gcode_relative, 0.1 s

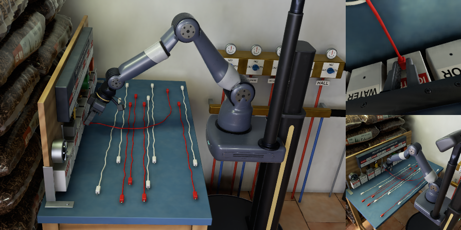R 685 69 63, 50 1 -87, -1 100 0, 13. Base. Camera 447 1558 900, -7 -88 -47, -100 4 6

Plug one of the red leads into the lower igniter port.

G91 G1 X0.0 Y0.0 Z0.0 A0.0 B0.0 C0.0 S27.8
